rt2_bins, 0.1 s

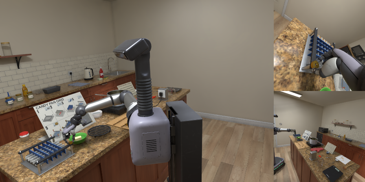R 493 -341 91, 0 0 -100, 94 34 0, 10, tips 12 22 105, 14 52 105, 5 37 60, -8 35 54. Base. Camera 132 734 657, -7 -96 -26, -99 9 -8

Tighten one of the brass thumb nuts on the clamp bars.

0 128 128 128 128 128 128 215 127 120 129 127 135 130 128 128 128 128 128 128 128 128 128
